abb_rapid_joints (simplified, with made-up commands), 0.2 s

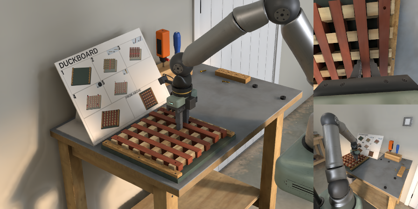R joints -55 27 -28 108 16 49 19, 445 262 37, 0 0 -100, 0 -100 0, 21. Torso joints 413. Base. Camera -463 1446 897, 58 -67 -46, -77 -64 -4
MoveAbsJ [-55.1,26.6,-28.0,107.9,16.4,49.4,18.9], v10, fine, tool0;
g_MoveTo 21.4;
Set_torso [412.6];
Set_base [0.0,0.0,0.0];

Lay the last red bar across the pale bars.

MoveAbsJ [-54.8,27.2,-27.6,108.2,16.8,48.6,18.5], v40, fine, tool0;
g_MoveTo 0.4;
